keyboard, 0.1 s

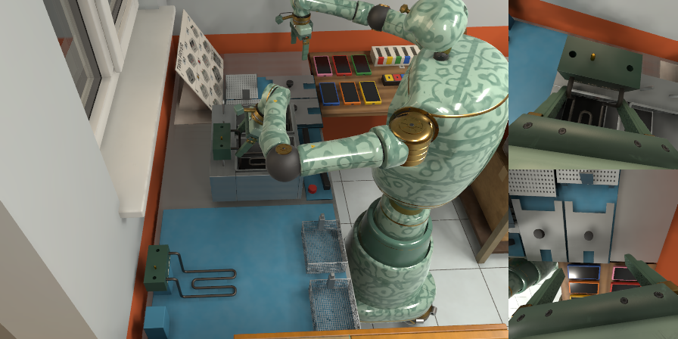R 169 1034 1558, 0 100 0, -30 0 95, 110. L -58 1025 1023, -54 84 -2, -4 0 100, 88. Base. Camera 1226, -1 75 66, 100 1 0

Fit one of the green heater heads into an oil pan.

L> f5 x10
